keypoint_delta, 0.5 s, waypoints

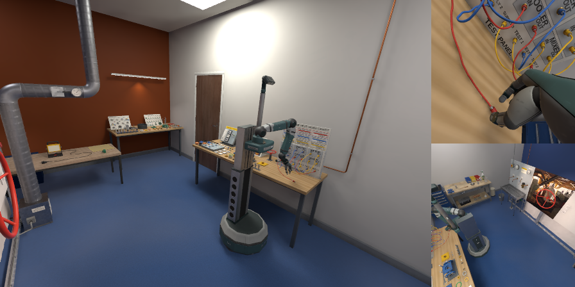R 857 838 1822, 12 97 -22, 86 1 51, 14, tips 15 27 125, 15 68 125, 6 44 74. Base. Camera 1711, 2 28 96, 100 -5 0

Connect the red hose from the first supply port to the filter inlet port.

R500536492506499499498499495t500500500i500500500m500500500 B500500500
